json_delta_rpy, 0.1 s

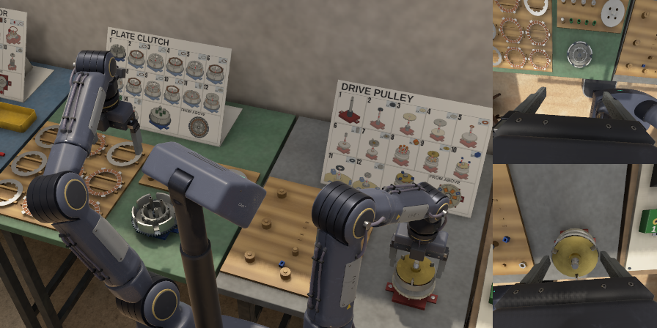R 389 -327 109, 0 0 -100, 1 -100 0, 98. L 323 391 357, 0 0 -100, 0 -100 0, 110. Base. Camera -654 -397 1432, 65 30 -70, 37 -93 -6

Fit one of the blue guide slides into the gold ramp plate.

{"right": {"position": {"x": 0.2, "y": 0.8, "z": 7.7}, "rotation": {"roll": 0.0, "pitch": 0.0, "yaw": 0.2}, "grip": 0.93}}
